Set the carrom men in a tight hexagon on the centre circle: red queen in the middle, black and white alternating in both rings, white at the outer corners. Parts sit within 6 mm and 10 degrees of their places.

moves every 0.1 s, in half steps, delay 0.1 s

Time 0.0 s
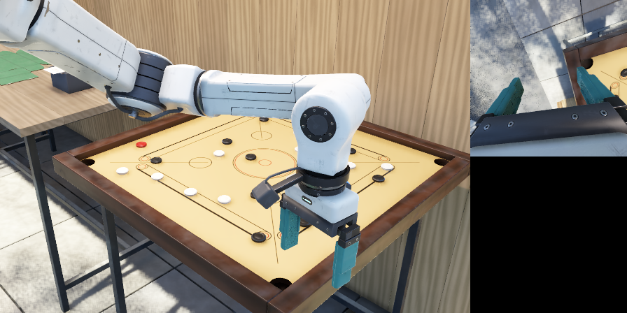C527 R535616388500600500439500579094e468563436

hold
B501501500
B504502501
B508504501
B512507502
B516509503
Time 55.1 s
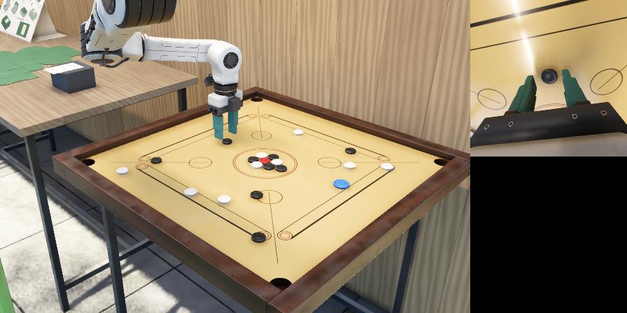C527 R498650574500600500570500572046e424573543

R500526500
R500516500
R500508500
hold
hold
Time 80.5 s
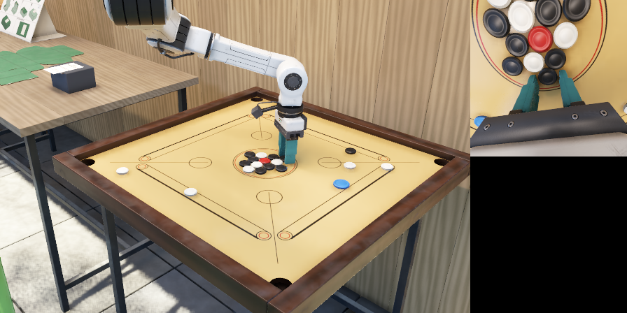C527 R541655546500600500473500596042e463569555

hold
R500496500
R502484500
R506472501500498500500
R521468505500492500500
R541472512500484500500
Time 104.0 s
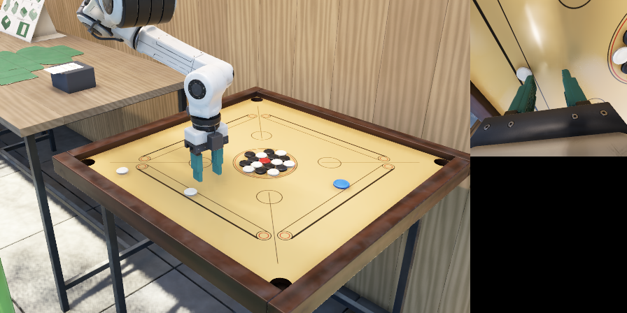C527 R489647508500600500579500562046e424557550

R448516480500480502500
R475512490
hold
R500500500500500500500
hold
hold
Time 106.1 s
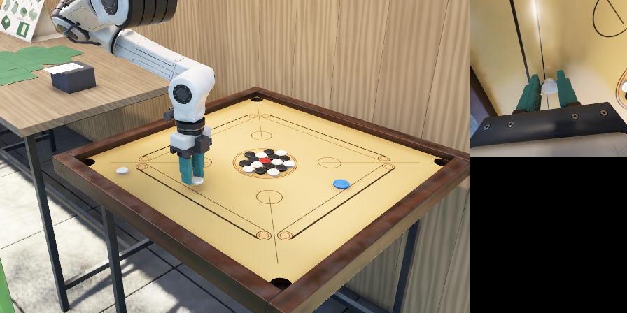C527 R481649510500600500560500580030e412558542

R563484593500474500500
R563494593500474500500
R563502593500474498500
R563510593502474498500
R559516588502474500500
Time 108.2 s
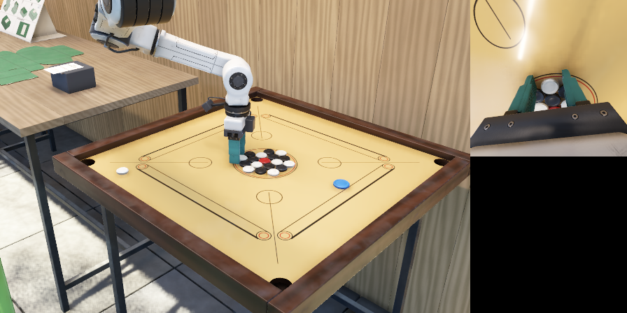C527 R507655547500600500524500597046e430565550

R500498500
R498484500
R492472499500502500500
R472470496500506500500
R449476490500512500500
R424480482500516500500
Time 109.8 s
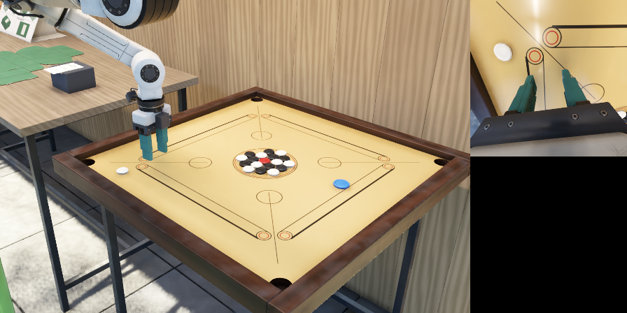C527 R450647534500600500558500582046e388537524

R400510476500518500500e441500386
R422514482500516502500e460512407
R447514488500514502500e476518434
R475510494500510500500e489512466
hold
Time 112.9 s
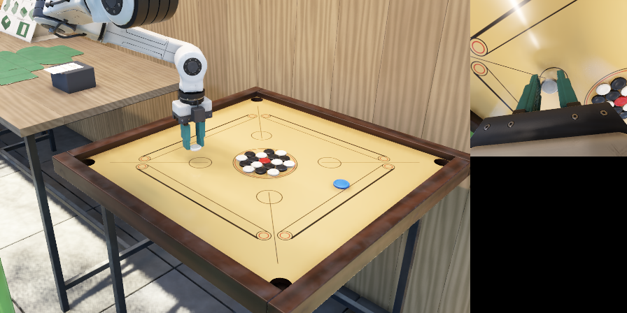C527 R479646548499600500587500549030e403553537

R600502536500516500500
R602504536500516500500
R599508538500514500500
R600512536500514498500
R594514533502514498500
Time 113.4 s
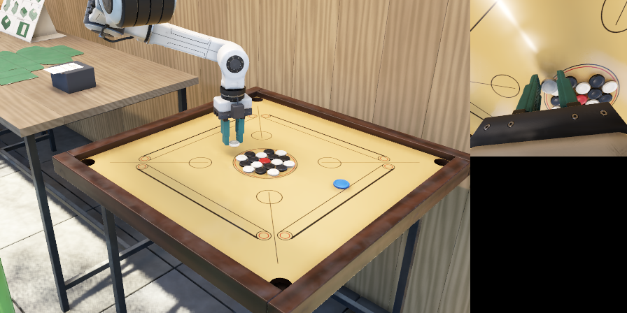C527 R506648557499600499593501537030e427558551

R573518525502514500500
R548518518502512500500
R523512510
R508504503500502498500
R500500500
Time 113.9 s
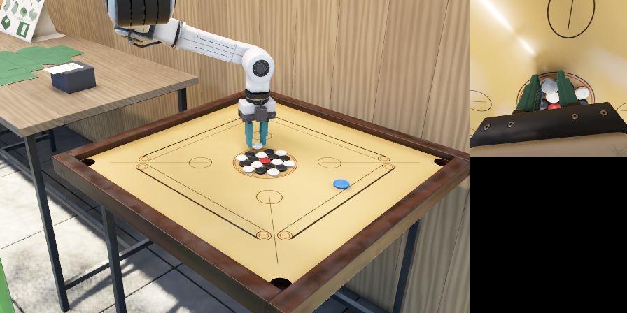C527 R520652562500600500596500528030e444563555

hold
hold
R501510496
R501522494500500500511
R501520494
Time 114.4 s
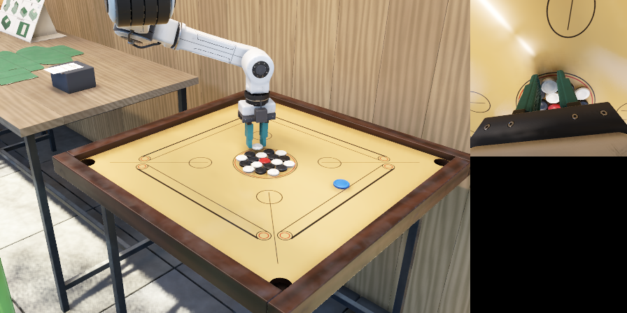C527 R520653562500600500596500527030e443563555

R501508496500500500516
R501502496
hold
hold
R500496500
R500484502
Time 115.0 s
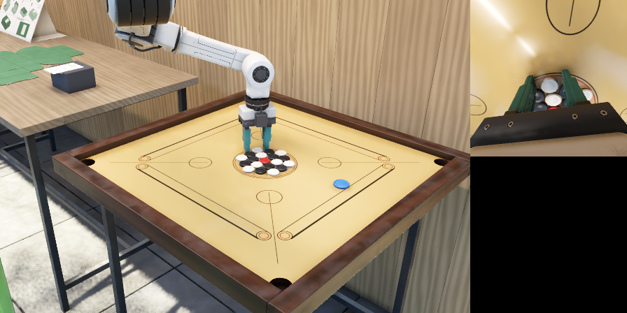C527 R520655561500600500596500527046e444565554

R499470504500500500540
R500458502500500500540
R501450496500500500540e496468510
R502438490500500500540e496460512
R504428486500500500536
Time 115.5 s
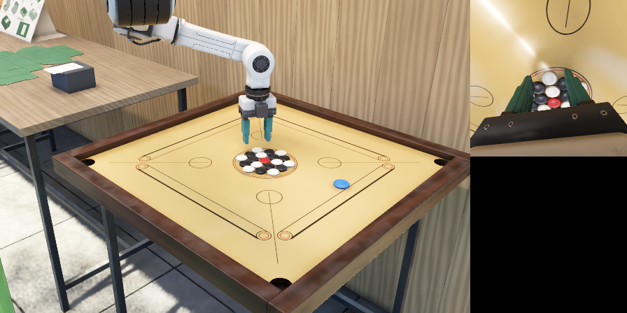C527 R520647561500600500596500527058e443560556

R504422484
R502422486
R502438488
R501458492
R503478496
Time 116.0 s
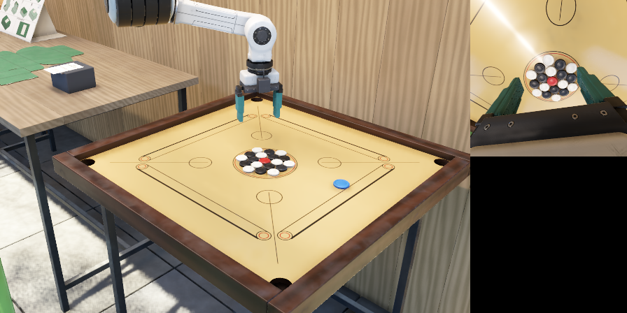C527 R521628558500600500596500527094e441550558

hold
hold
hold
hold
hold
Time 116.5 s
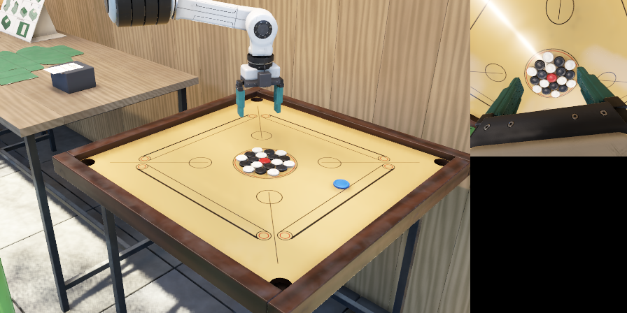C527 R521625557500600500596500527094e441549558

hold
hold
hold
hold
hold
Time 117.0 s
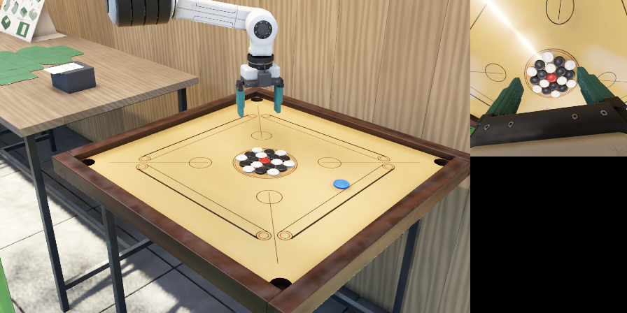C527 R521625557500600500596500527094e441549558

done
